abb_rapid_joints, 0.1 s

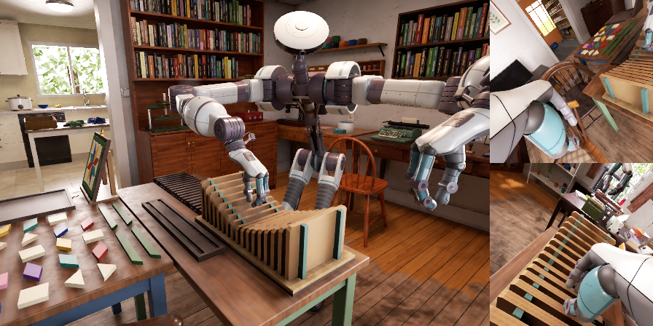R joints 114 27 -100 99 83 -43 0, 690 122 121, 1 -2 -100, 29 96 -2, 20, tips 18 38 153, 30 79 154, 6 78 155. L joints 109 66 -70 63 108 -72 -47, 805 616 280, 0 0 -100, -76 65 0, 17, tips 19 -40 153, 30 -78 155, 6 -78 155. Torso joints 427. Base. Camera 1430 637 487, -77 -58 -26, -59 80 -1
T_ROB_R: MoveAbsJ [114.1,26.7,-99.7,99.2,83.4,-43.2,0.1], vmax, fine, tool0;
T_ROB_R: g_MoveTo 19.8;
T_ROB_R: Set_thumb [18.2,38.4,152.8];
T_ROB_R: Set_index [29.8,78.7,154.3];
T_ROB_R: Set_middle [6.2,78.4,154.6];
T_ROB_L: MoveAbsJ [109.0,66.2,-70.4,62.7,108.0,-72.3,-47.3], vmax, fine, tool0;
T_ROB_L: g_MoveTo 17.4;
T_ROB_L: Set_thumb [19.1,-40.0,152.9];
T_ROB_L: Set_index [29.6,-77.8,155.0];
T_ROB_L: Set_middle [6.1,-77.8,154.7];
Set_torso [427.2];
Set_base [0.0,0.0,0.0];

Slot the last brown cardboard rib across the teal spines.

T_ROB_R: g_MoveTo 17.3;
T_ROB_R: Set_thumb [18.2,39.2,152.7];
T_ROB_R: Set_index [29.5,78.2,154.3];
T_ROB_R: Set_middle [6.2,78.2,154.6];
T_ROB_L: g_MoveTo 17.3;
T_ROB_L: Set_thumb [18.9,-39.8,152.7];
T_ROB_L: Set_index [29.6,-77.7,155.0];
T_ROB_L: Set_middle [6.2,-77.7,154.7];
